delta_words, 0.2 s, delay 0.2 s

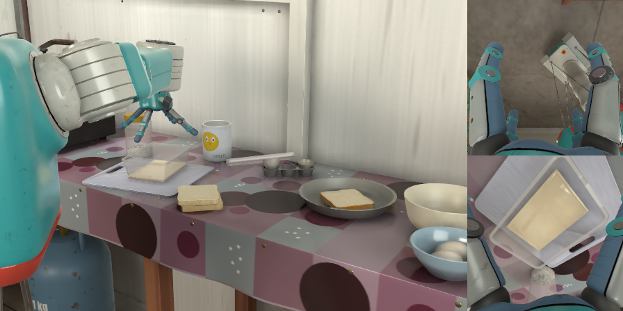R -198 356 1360, -1 100 0, -95 -1 33, 126, tips 0 -105 99, 104 0 100, 0 103 101, -104 0 100. L -496 208 1092, 0 100 0, 99 0 16, 126, tips 0 73 123, 73 0 123, 0 -73 123, -73 0 123. Camera 456, 0 29 96, 100 1 0

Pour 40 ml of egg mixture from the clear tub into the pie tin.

R down 18 away 1t500500499i501500498m500502498r499500498 L down 19
